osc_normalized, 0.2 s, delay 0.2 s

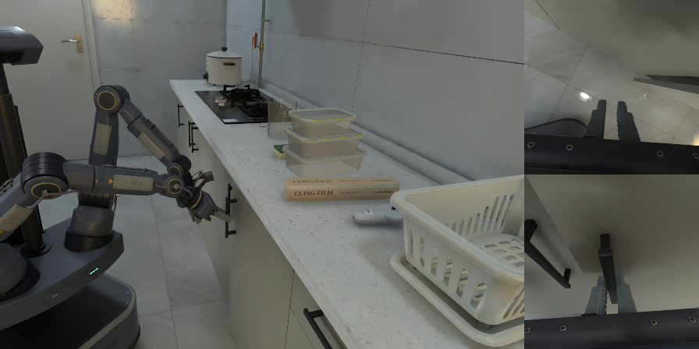R 547 300 668, 50 62 -61, 78 -63 0, 12. L 353 387 555, 18 16 -97, 94 -31 13, 15. Base. Camera 1103 -562 1264, -42 82 -39, 88 47 6

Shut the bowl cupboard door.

[0.037, 0.051, 0.001, -0.003, 0.003, -0.013, 1.00, 0.000, 0.000, 0.000, 0.000, 0.000, 0.000, 0.73, 0.000, 0.000, 0.000]
